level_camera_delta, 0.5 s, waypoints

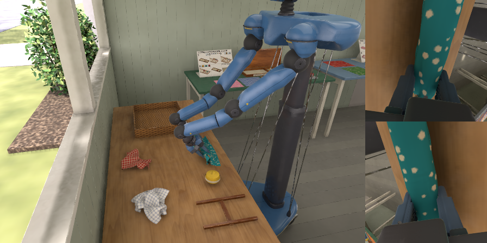R 84 881 1381, 64 76 14, -74 65 -15, 31. L 119 882 1223, 64 75 14, 74 -66 15, 32. Base. Camera 929, -1 48 88, 100 2 0

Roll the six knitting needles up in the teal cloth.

R500500500500500500497 L500500500500500500524 B500500500
